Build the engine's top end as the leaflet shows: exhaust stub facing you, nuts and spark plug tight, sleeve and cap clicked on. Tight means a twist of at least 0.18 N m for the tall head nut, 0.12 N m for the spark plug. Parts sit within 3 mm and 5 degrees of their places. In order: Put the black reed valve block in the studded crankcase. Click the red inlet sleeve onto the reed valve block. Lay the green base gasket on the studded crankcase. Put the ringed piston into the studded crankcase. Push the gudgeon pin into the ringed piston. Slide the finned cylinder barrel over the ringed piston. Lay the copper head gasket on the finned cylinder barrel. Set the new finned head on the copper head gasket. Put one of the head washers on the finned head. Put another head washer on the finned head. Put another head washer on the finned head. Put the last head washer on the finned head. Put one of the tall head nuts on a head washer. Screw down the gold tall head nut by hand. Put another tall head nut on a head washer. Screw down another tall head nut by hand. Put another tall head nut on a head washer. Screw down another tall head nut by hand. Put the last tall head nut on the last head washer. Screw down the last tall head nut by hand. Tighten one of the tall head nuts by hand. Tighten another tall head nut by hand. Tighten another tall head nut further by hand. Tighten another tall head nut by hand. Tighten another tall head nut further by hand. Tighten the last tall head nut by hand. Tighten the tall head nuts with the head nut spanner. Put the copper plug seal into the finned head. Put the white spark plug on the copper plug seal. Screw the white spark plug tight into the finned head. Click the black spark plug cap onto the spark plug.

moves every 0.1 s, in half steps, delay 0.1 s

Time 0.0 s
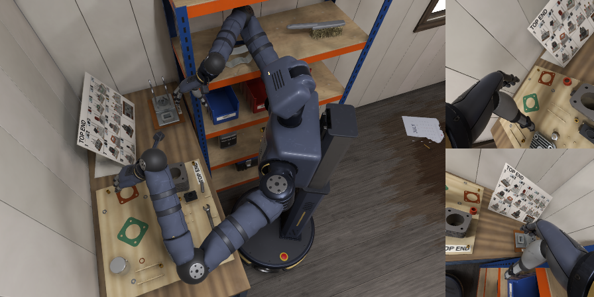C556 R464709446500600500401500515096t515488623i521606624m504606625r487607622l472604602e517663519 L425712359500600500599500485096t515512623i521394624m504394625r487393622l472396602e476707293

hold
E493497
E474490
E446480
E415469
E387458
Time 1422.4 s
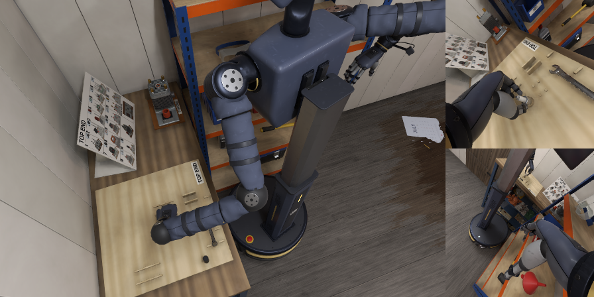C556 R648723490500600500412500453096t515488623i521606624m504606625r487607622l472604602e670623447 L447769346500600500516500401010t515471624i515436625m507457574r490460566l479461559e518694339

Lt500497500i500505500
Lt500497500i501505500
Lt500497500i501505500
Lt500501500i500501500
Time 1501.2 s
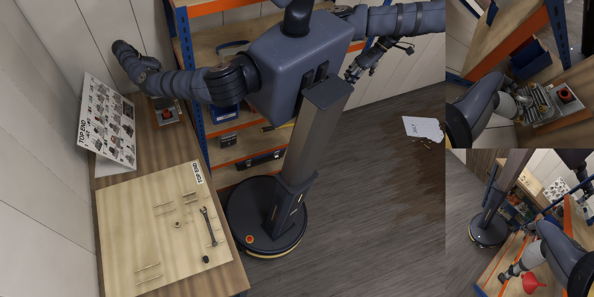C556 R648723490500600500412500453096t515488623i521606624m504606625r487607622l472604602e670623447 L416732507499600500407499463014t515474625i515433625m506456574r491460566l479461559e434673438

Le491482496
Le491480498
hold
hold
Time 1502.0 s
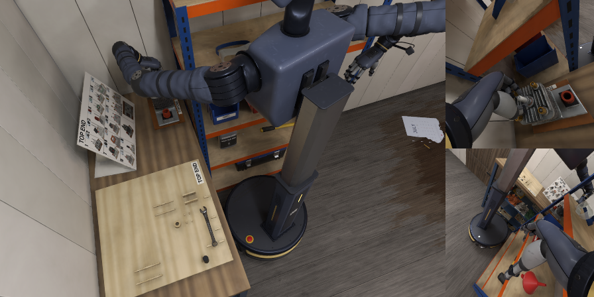C556 R649723490500600500412500453096t515488623i521606624m504606625r487607622l472604602e670623447 L415733507499600499416499446013t515473625i515433625m506456574r491460566l479461559e430669433

L499496496502406500500t501493498i501506499m500500498r500500499l500500499
L498496500502408500500t500489497i501510497m500500497r500500497l501500497e479488421
L501498504502416500500t500491498i501509498m500500497
L502500501502424500500t499504501i499497501m500500502r499500502l500500501e492494457
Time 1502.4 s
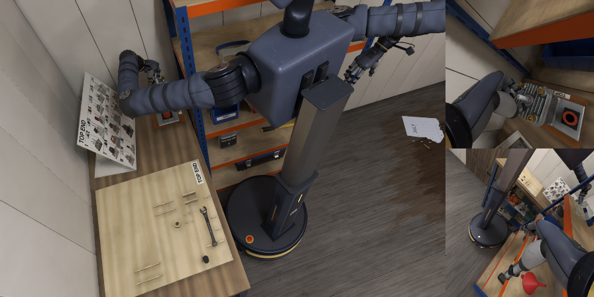C556 R648723489500600500412500453096t515488623i521606624m504606625r487607622l472604602e670623447 L415732506500600499470499405002t516465622i516439624m507456572r491460564l479461557e424670411

L502500501502426500500t501502501i500499501m500500502r499500502e502518467
L500500500502424500500t501497499i500503499m500500498r500499498l500499499e516544480
L498500499500422500500t500504501i499497501m500500501r500500501l500500501e527562492
L498500500500412502500t499506501r500500502e539576509
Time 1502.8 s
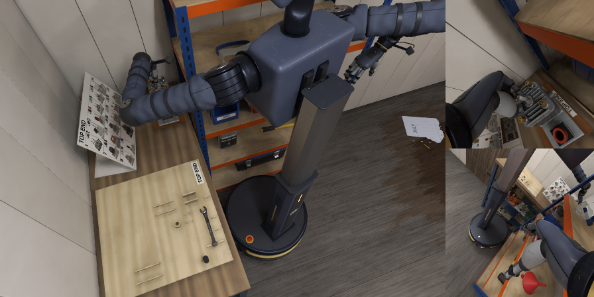C556 R648723490500600500412500453096t515488623i521606624m504606625r487607622l472604602e670623447 L415732506501600499525499403003t516466623i516440624m507456571r490460563l479460557e424673404

L498500500500400502500r500500502
L498498500500424502500r500500501
L498498500500466500500
L500502500498492500500
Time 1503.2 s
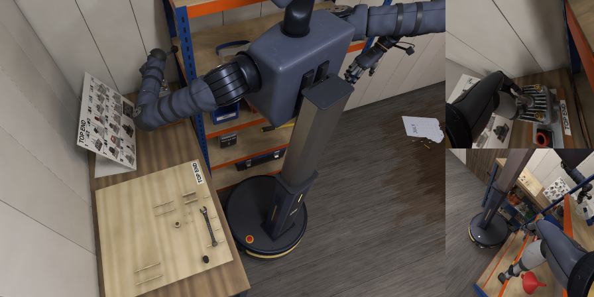C556 R649723490500600500412500453096t515488623i521606624m504606625r487607622l472604602e670623447 L415732507500600501574500433011t515472624i515435626m507456574r490460566l478461559e431685408

hold
hold
L500500498
hold
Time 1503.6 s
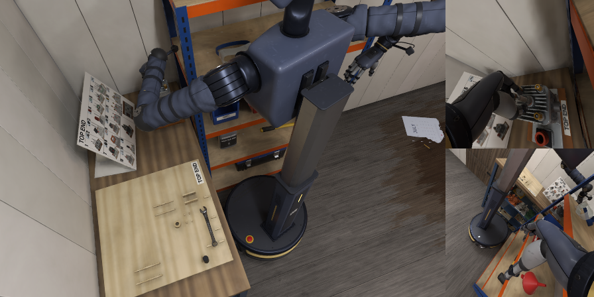C556 R648723490500600500412500453096t515488623i521606624m504606625r487607622l472604602e670623447 L415732506500600500575500433012t515472624i515435626m507456574r490460566l478461560e432686409

hold
hold
hold
hold
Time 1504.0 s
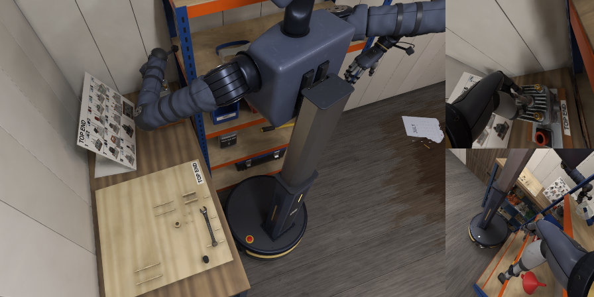C556 R648723490500600500412500453096t515488623i521606624m504606625r487607622l472604602e670623447 L415732506500600500575500433012t515472624i515435626m507456574r490460566l478461560e432686409

hold
Lt501495500i501506500
hold
Li501506500
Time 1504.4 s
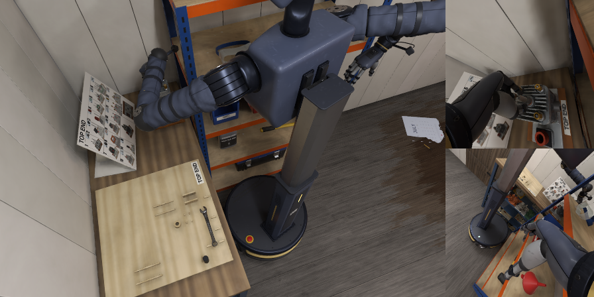C556 R648723490500600500412500453096t515488623i521606624m504606625r487607622l472604602e670623447 L415732506500600500575500433008t515470624i515438626m507456574r490460566l478461560e432686409

Lt500497500i501506500
Lt500497500i501506500
Lt500497500i500501499
Lt500497499i500505498
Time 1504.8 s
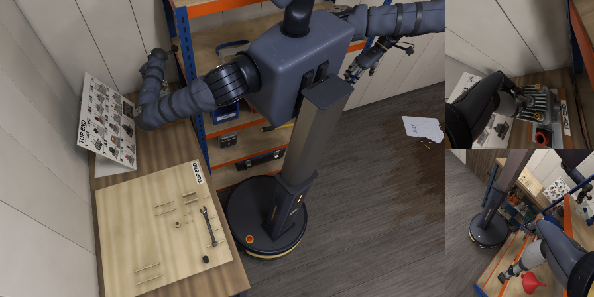C556 R648723490500600500412500453096t515488623i521606624m504606625r487607622l472604602e670623447 L415732506500600500575500433003t515467624i516442626m507456574r490460566l478461560e432686409

Lt500493498i501509497m500500498r500499498l500500498
L500500500t501490497i502513496m500500497r500500497l501500497
Lt501490497m500500497r500500497
Lt501489497i502513496m500500497r500500497l501499497
Lm500500497r500500497
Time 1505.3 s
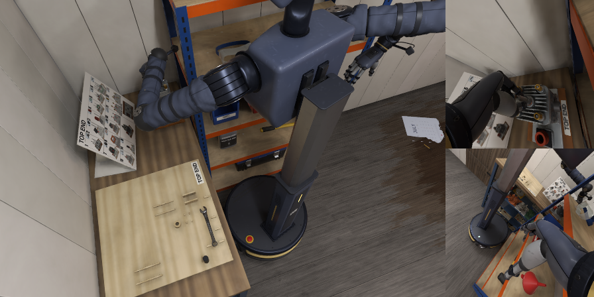C556 R648723490500600500412500453096t515488623i521606624m504606625r487607622l472604602e670623447 L415732507500600500575500433001t515466624i516444626m507456571r490460563l479461557e431686409

Lm500500497r500500497l500500498
L502500500500524500500m500500497r500500497l500500498
L502502500500566498500
L502502500500590498500m500500497r500499497l500499498
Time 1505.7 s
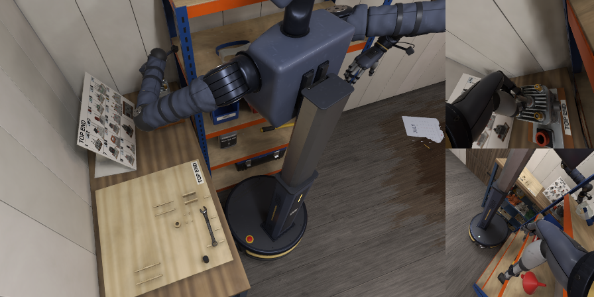C556 R648723490500600500412500453096t515488623i521606624m504606625r487607622l472604602e670623447 L415732507500600500570500428001t515466624i516444626m507456568r490460560l479460554e431685408

L504502499500590498500e478462485
L504502499500584500500m500500497l500499498
L504502499500580500500m500499498r500499499l500499499
L503502497500580498500
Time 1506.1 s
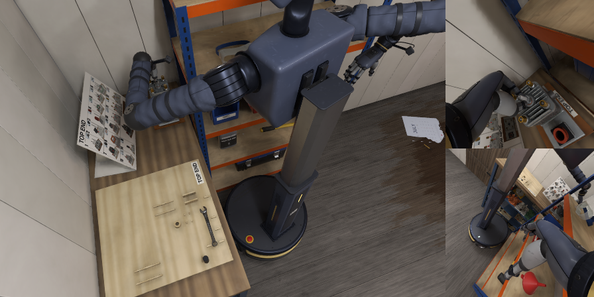C556 R648723490500600500412500453096t515488623i521606624m504606625r487607622l472604602e670623447 L415732507500600499512499401001t516465624i516443626m507456564r490459557l478459552e427678404

L503502497500580498500
L503502497500586498500r499499499
L503502495500592498500
L503502495500596498500
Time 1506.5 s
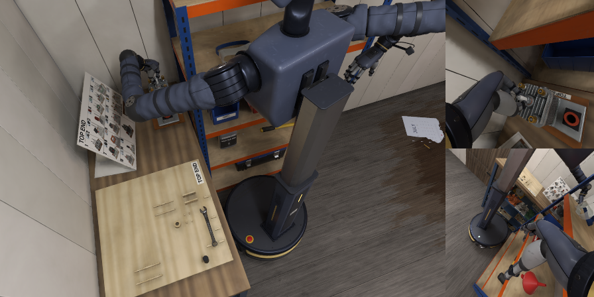C556 R648723490500600500412500453096t515488623i521606624m504606625r487607622l472604602e670623447 L415732507499600499454499411001t516465624i516443626m507455563r490458556l478459551e427676413

L503502495498594500500
L503502495498582500500
L503502495498546500500
hold
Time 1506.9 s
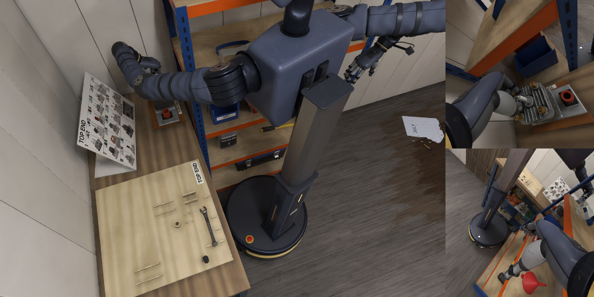C556 R648723490500600500412500453096t515488623i521606624m504606625r487607622l472604602e670623447 L415732507500600500409500460001t515465624i516443626m507455563r490458556l478458551e432671435

L501500494500502500500
hold
hold
L500498498500500500500
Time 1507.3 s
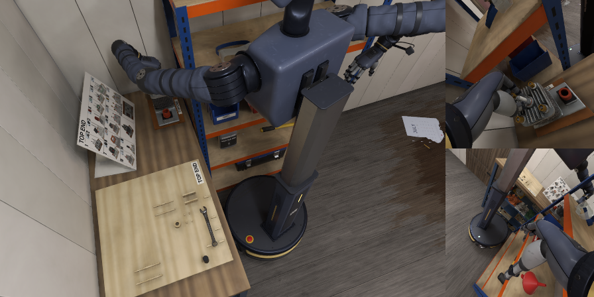C556 R648723490500600500412500453096t515488623i521606624m504606625r487607622l472604602e670623447 L416732507500600501406500466002t514466624i516444626m507455563r490458556l478458551e433671438

hold
hold
L501500498
L500498498500500500500
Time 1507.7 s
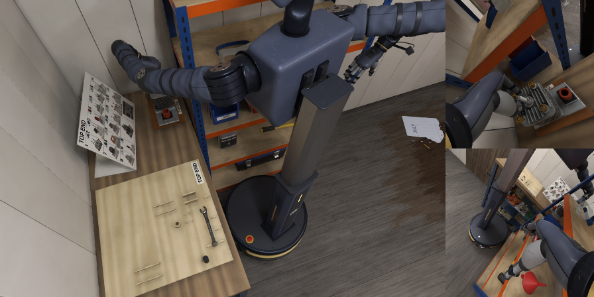C556 R648723490500600500412500453096t515488623i521606624m504606625r487607622l472604602e670623447 L416732507500600501406501466002t514466624i516444626m507455563r490458556l478458551e434670438

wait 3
Lt502491497i502511496r500499500
Lt501496499i501505499
Lt500501500i500499500r500501500
Lt500502500i500498500r500501500
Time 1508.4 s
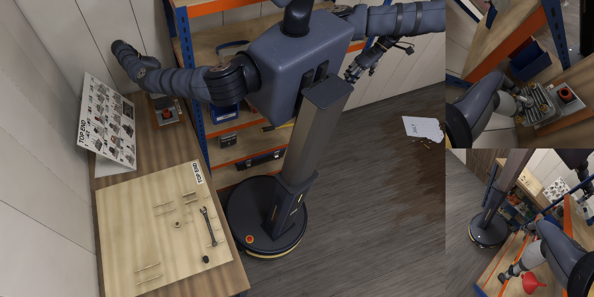C556 R648723490500600500412500453096t515488623i521606624m504606625r487607622l472604602e670623447 L416732507501600501406501467002t515466624i516443626m507455563r490457556l478458551e434670439

Lt500503500i500497500
Lt500504500i499497500
Lt500505500i499492499m500502503r500500503l500501501
Lt500502500i499494499m500502504r500501504l501502505
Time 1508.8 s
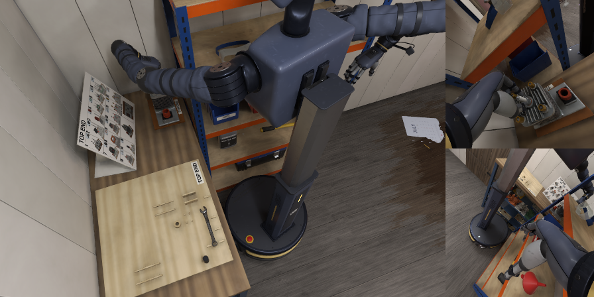C556 R648723490500600500412500453096t515488623i521606624m504606625r487607622l472604602e670623447 L416732507501600501406501467006t514469624i516441626m507455563r490458556l478458551e434670438

Lt501500500m500501507r500503504l500501504
Li500499500r500501506
L500500500500498500500m499500504l500500502
L500502500499470502500i500501500
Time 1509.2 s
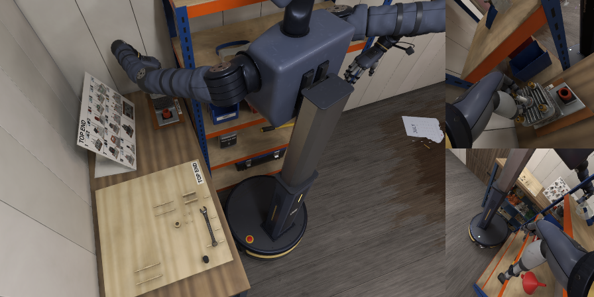C556 R648723490500600500412500453096t515488623i521606624m504606625r487607622l472604602e670623447 L416732507501600501406501466011t515472624i515434626m507457570r490461562l478460555e434670438

L500504498499438502500m500500502r500500502
L497502495500420500500m500500502l500500502
L497500497502410500500
L500498498502404500500m500499502e479512402
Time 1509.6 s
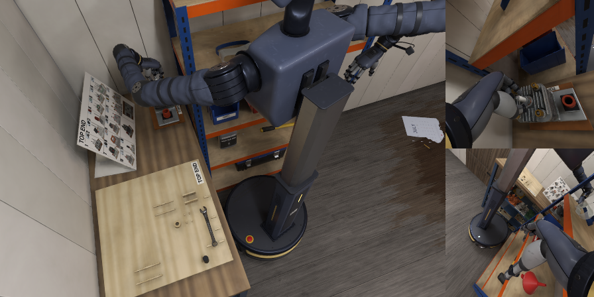C556 R648723490500600500412500453096t515488623i521606624m504606625r487607622l472604602e670623447 L415733507499600499425499434011t515471624i515434626m506457572r490460565l478460557e429676424

L500498502502404500500l501500501
L503498503502410500500e498514439
L503500503502412500500e519542459
L500500502502410500500l500501501e538566479
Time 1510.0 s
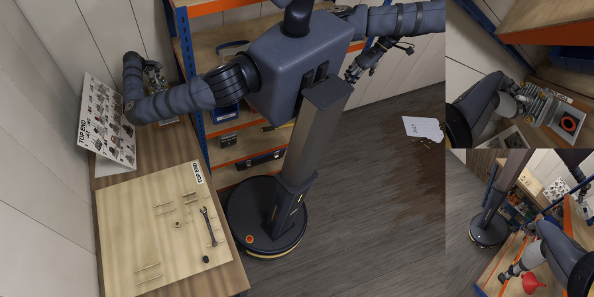C556 R648723490500600500412500453096t515488623i521606624m504606625r487607622l472604602e670623447 L415733506500600499485499401011t515471624i515435626m506456574r490460566l479460559e427678407

L498500500502408500500e547572499
L496500499500400502500
L496498499499400502500
L498498500500434502500
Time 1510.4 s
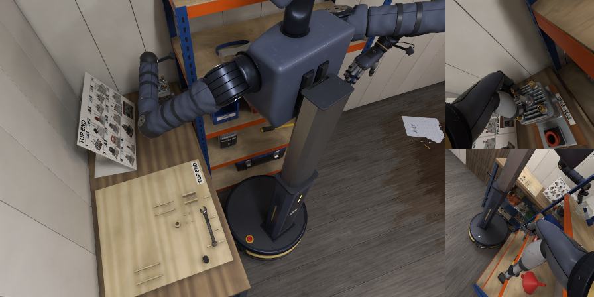C556 R648723490500600500412500453096t515488623i521606624m504606625r487607622l472604602e670623447 L415733506501600500552499415011t515472624i515435626m506456574r490460566l478461560e436692406

hold
L500500500498496500500
hold
hold
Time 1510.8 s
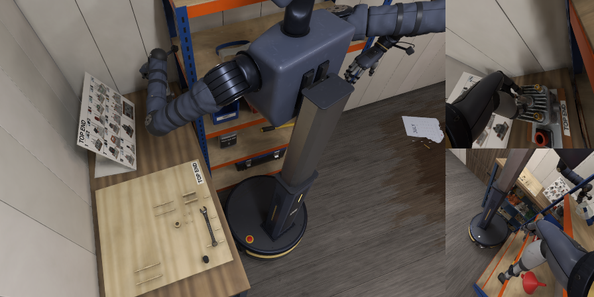C556 R649723490500600500412500453096t515488623i521606624m504606625r487607622l472604602e670623447 L415732507500600500575500433011t515471624i515435626m506456574r490460566l478461560e439695409

Lt500496500i500505500
Lt500495500
Lt500495500i501506500
Lt500495500i501506500
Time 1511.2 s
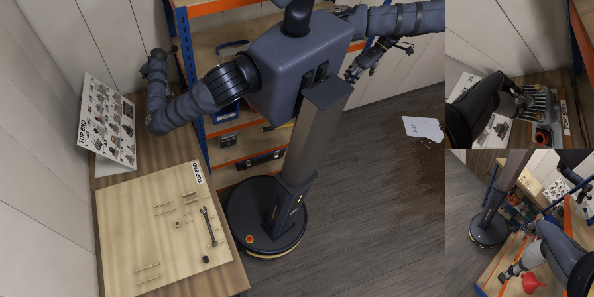C556 R648723490500600500412500453096t515488623i521606624m504606625r487607622l472604602e670623447 L415732506500600500574500433006t515469624i515438626m506456574r490460566l478461560e439695410

Lt500496500i501506500
Lt500499499i500502499
Lt500495498i501506498m500500499l501500499
Lt501490497i502510496m500500497r500500497l501500497
